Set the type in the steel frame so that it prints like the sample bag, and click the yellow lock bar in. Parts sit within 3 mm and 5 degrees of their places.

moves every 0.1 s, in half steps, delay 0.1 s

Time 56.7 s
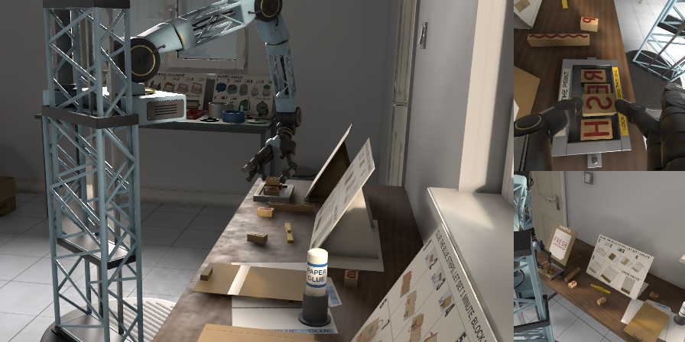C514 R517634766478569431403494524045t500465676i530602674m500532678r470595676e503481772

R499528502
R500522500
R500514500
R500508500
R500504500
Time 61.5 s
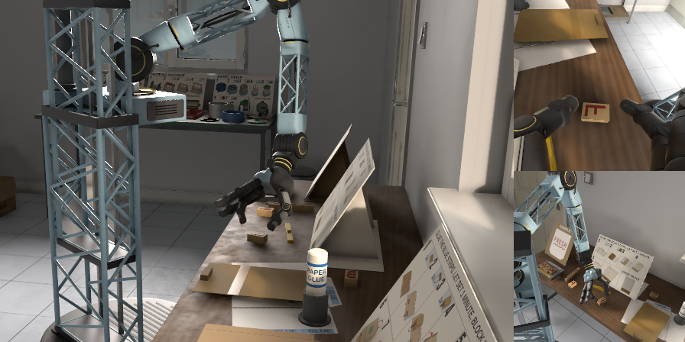C514 R503633641464564432409493542063t500456676i530619662m500542678r470625657e519476715

hold
hold
R502508501
R502516501
R500524503
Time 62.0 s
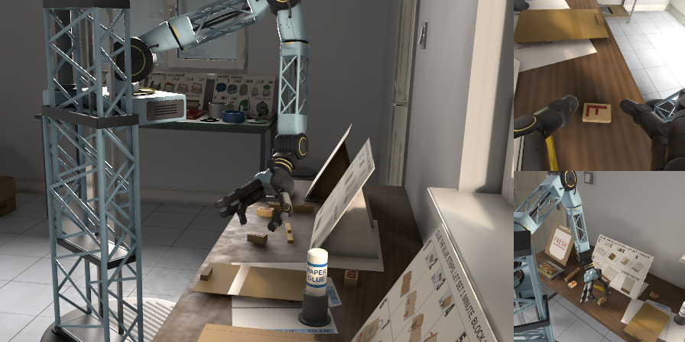C514 R503634641465564432409494542063t500456676i530619662m500542678r470625657e519477715

R500528503t500502500m500498500
R497530503m500496499
R499528502t500507499i500503497m500489498r500496503
R500522500t500502500i500506495m500498500r500499500
R500516500m500502501r500501499
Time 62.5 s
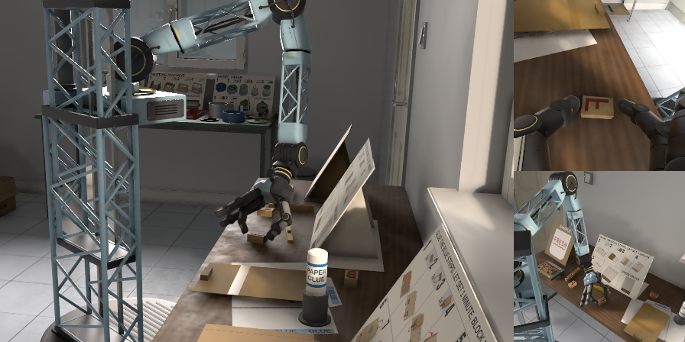C514 R503641642464564432409494542053t500459676i530618663m500535677r470622659e522484715

Ri500505496
Rt500499500i500503497
Rt500499500
Rt500502500m500498500
R500500500t500506500m500494500
Rt500509500m500495500
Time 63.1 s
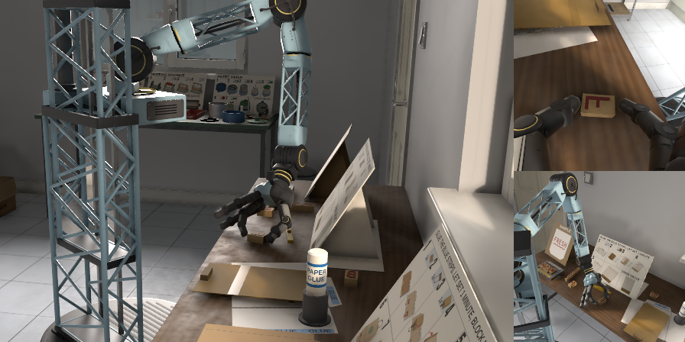C514 R503643642465564432409494542057t500459676i530624657m500539678r470625657e523486716

Rt500505500m500495500
Rt500501500m500499500
Rt500504499i500498502m500490498r500498502
Rt500510497i500493506m500482495r500493506
Rt500515496i500493506m500476493r500493506
Ri500492506m500478493r500492506
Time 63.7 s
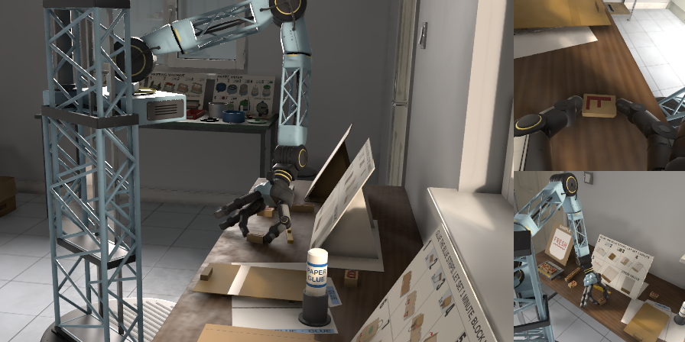C514 R503643642465564432409494542046t500465676i530623659m500533678r470622659e523486716

Rt500515496i500492506m500477493r500492506
Ri500492506r500492506
Ri500492505r500492505
Ri500492505r500492505
Ri500492505r500492505
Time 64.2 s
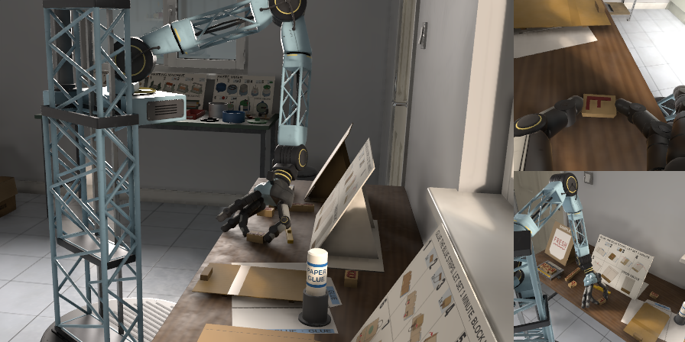C514 R503643642464564432409493542044t500465676i530610668m500532678r470614666e522485715

R501496498i500492505r500492505
R501484498i500493504r500492505
R500474500r500492505
R499466504498498499500r500492505
R496468517501494498500i500498501r500491504
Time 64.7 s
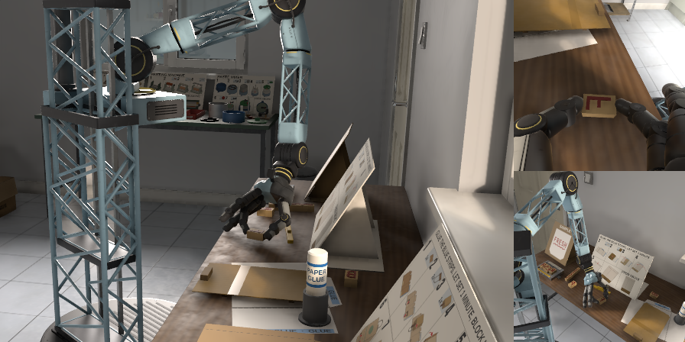C514 R503640642464564432409494542044t500465676i530599675m500532678r470605671e521483715

R493474539505490497500
R495476567511484496500r500495502e475454557
R500476595515478495500e465444572
R505474617518474494500
R509476631517474496500
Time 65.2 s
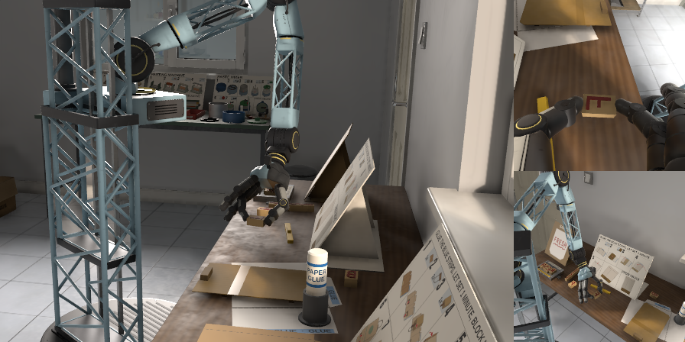C514 R502633654474570433405494531044t500465676i530597676m500532678r470595676e516472726

R515476634515478497500
R518480636514482499500
R519482635511486499500
R521486636506490500500
R522490637503492500500
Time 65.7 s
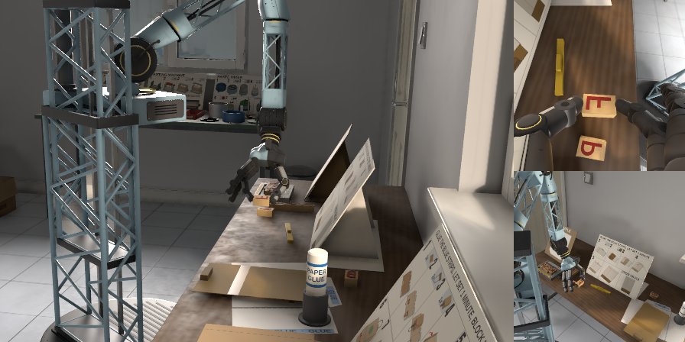C514 R506628687488578439401494512044t500465676i530597676m500532678r470595676e504459740

R521494639499496502500
R521496639496500502500
R520500640493504502500
R517506638489506501500
R514512635487508502500
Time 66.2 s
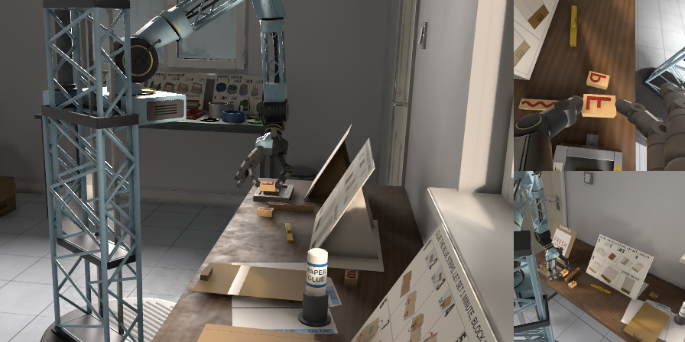C514 R512626722490577437401494509044t500465676i530597676m500532678r470595676e500459752

R511518625487508502500
R511520604487506502500
R509520576490504502500
R508516549
R505510525
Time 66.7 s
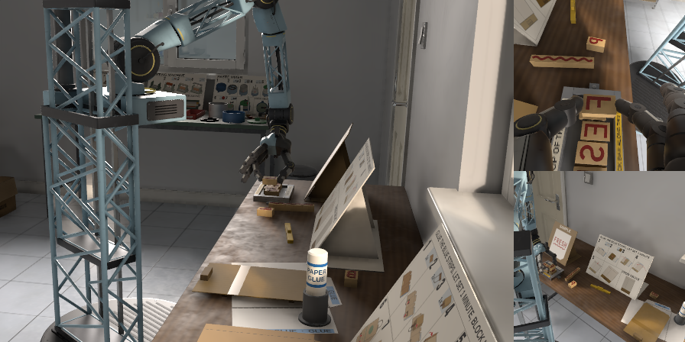C514 R514629751485570430401494515044t500465676i530597676m500532678r470595676e501472767

R502504510
hold
hold
hold
R501500490
R498500480
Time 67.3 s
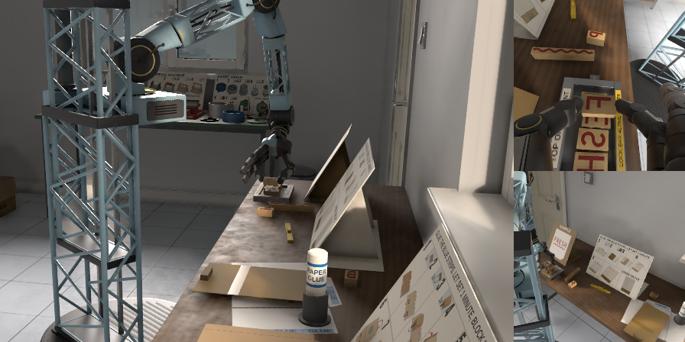C514 R515631754485569430401494515044t500465676i530597676m500532678r470595676e501475769

R497500466498502499500
R494502458
R493504452
R495506454
R496508465
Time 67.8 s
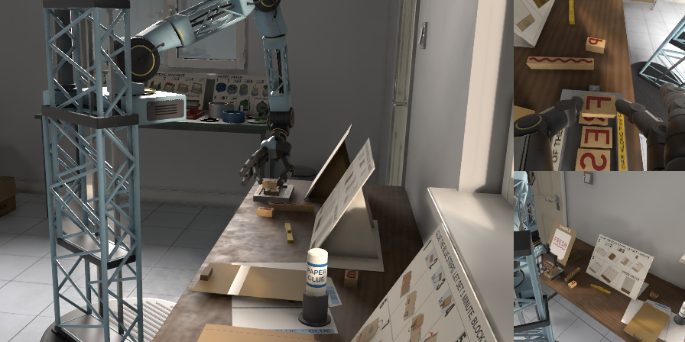C514 R514631746484569429401494516044t500465676i530597676m500532678r470595676e502474766

R498512477
R499516489
R498518496
R499516502
R499510504
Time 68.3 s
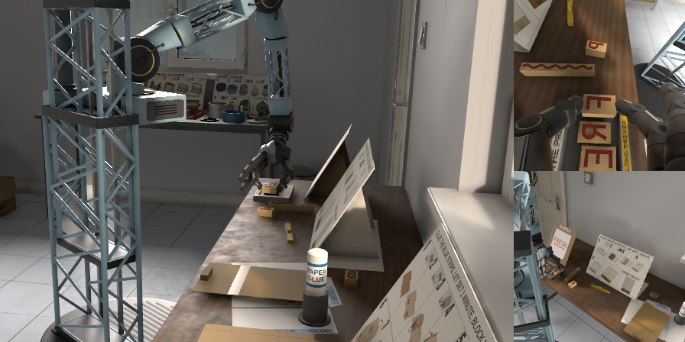C514 R514635740484569429402494516044t500465676i530597676m500532678r470595676e504475765

R502504507
R502500513503500500500
R503500515
R502500513503500500500
R501500511
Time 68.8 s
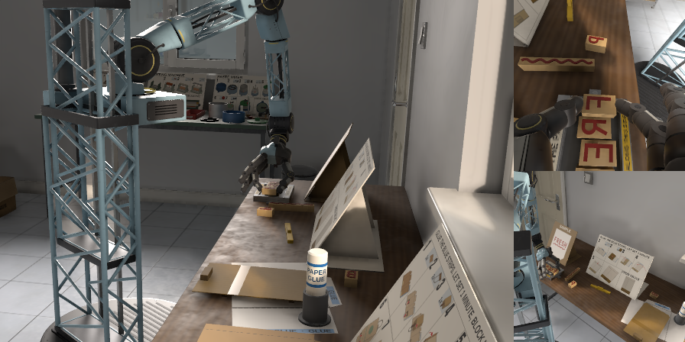C514 R514636743484570430402494516044t500465676i530597676m500532678r470595676e504477766

R502500510503500500500
R500498506507500498500
R502500501513500498500
R500500500515500497500
R500504500513500498500
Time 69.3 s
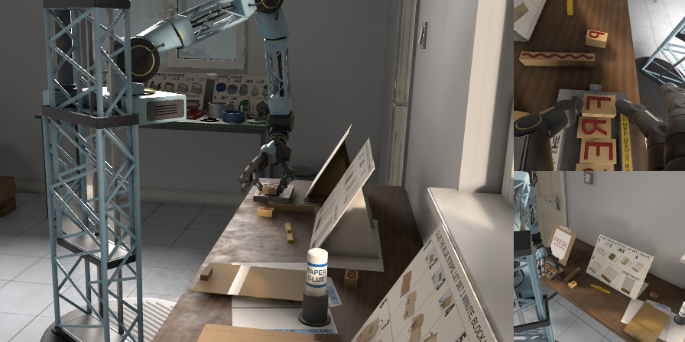C514 R514636745485573433401494516044t500465676i530597676m500532678r470595676e504475765

R500506500510500498500
R500508500
R500512503497500500500
R499514504489500504500
R500514506485500503500
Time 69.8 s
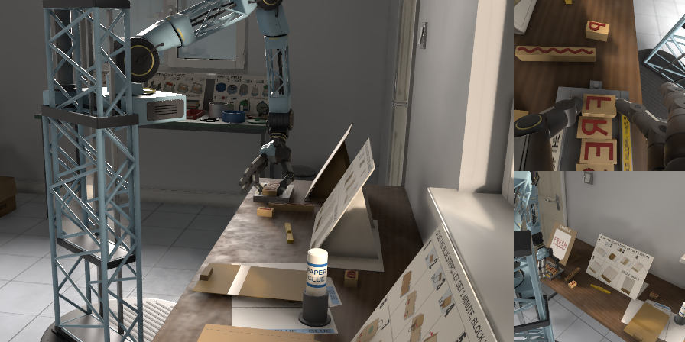C514 R514638744486577438401495516044t500465676i530597676m500532678r470595676e504473762

R500510503485500503500
hold
R499504502
hold
hold
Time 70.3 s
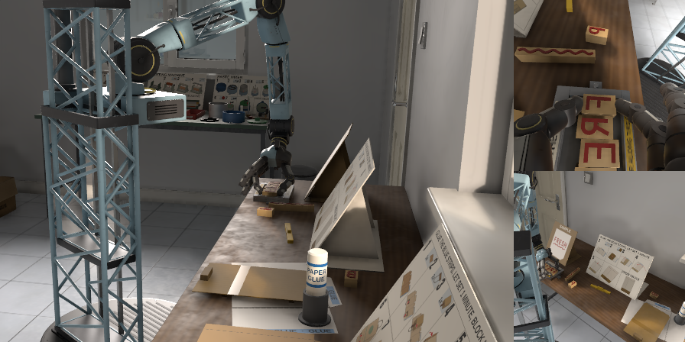C514 R514640745484571431402494516044t500465676i530597676m500532677r470595676e505479767

R500500500500500500500
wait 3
Rt500509498m500487497
Rt500502500m500498500
R500502500t500499500m500501500
hold
R499502502t500500499m500501500
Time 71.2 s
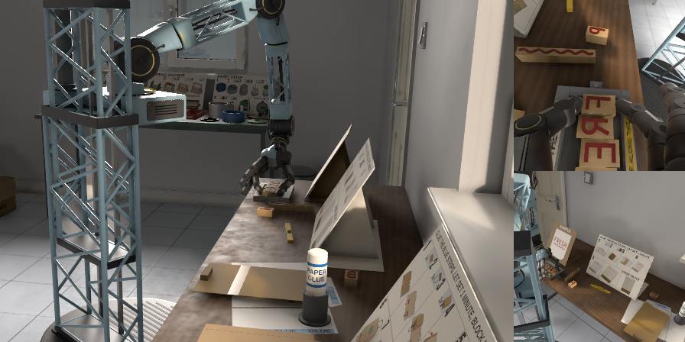C514 R514639745484571431402494516047t500463676i530597676m500533678r470595676e505480767

Rt500500499m500502500
Rt500498499m500504500
Rt500498500m500505500
Rm500506501
Rm500506501
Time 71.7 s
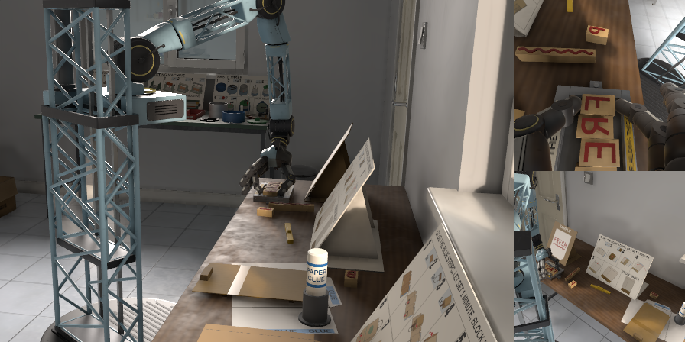C514 R514640745484571431402493516049t500461675i530597676m500533677r470595676e505480767

Rm500507501
Rt500498500
R500498500m500508502
R500488500t500498501m500508502
R498476499t500496501i500503498m500510502r500504498
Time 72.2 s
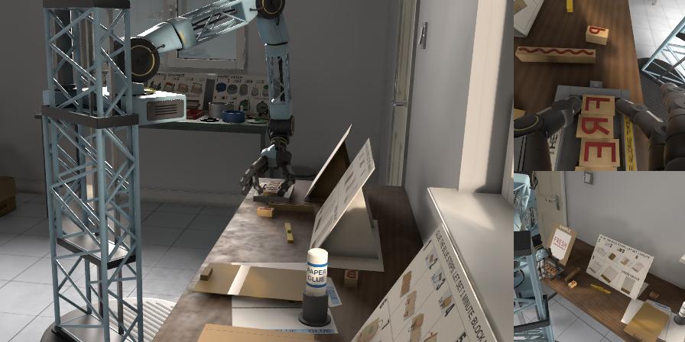C514 R514639745484571431402494516052t500461675i530597676m500536677r470595676e505479767

R497464495501500498500t500491500i500515491m500512500r500515492
R499460486507498498500t500491500i500520487m500507499r500517491
R506462471518496494500t500490500m500506499r500516490
R519468453529494493500t500490500i500513490m500507500r500514490
R536470433539494491500t500489500i500509493m500509500r500512491
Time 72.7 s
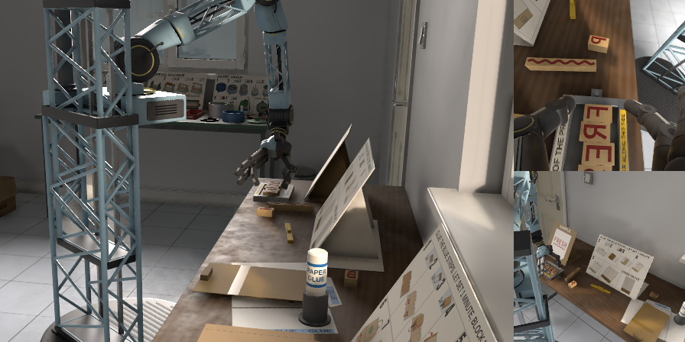C514 R515631742487576437401495514076t500450676i530616664m500549678r470613666e502469762

R546472421545496491500t500488500m500511500r500509493e488414387
R549482418545498491500t500488500m500511500e490428386
R542494423545498491500t500488500i500501499m500511500e494448393
R538504427543498492500t500488500m500511500e501468391
R529514441541500493500t500488500m500511500e510484393
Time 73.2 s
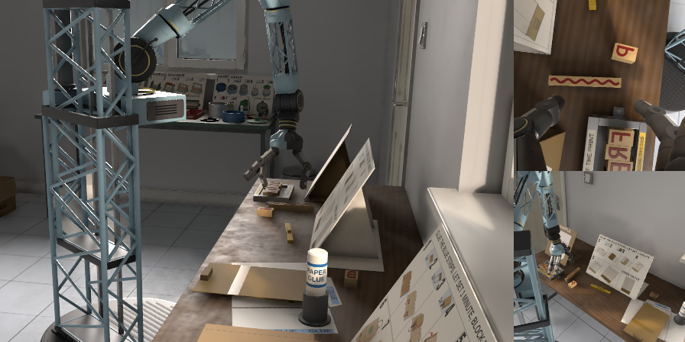C514 R526628724495595468400498509109t500433676i530624658m500565678r470624657e500451736

R522522456536500494500t500487500m500511500e518502389
R516524472528498495500t500490500m500511500e519510401
R514518480518498497500t500488500m500511500e516512416
R506510492511500499500t500491500m500511499e509510450
Rt500492501m500509500e504504477
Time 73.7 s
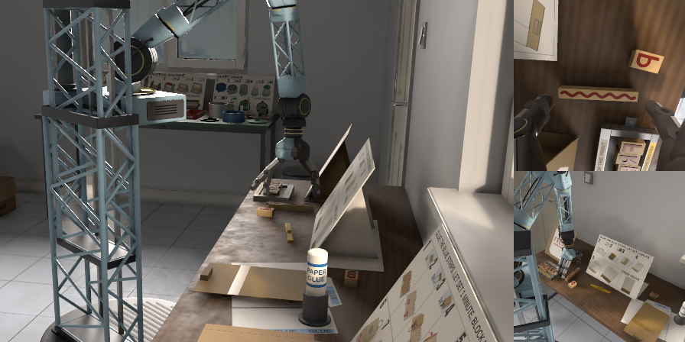C514 R531632715499600491400500508145t500416676i530624657m500584678r470624657e504451712

Rt500494500m500505500
R500500500t500495499
hold
hold
hold
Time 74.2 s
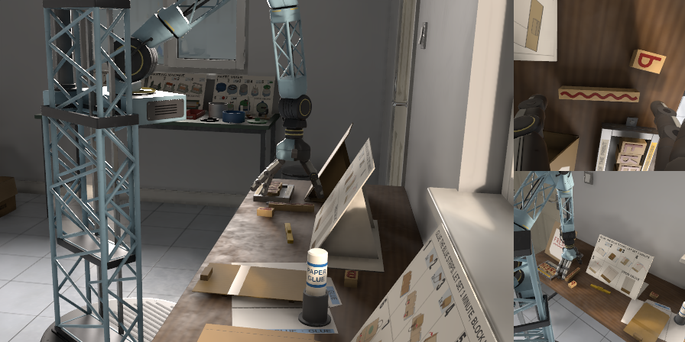C514 R531632715499600493400500509153t500408676i530624657m500591678r470624657e504451709

R499508502
R499516502
R499524502500498500500
R497526500
R497528500
R499528502
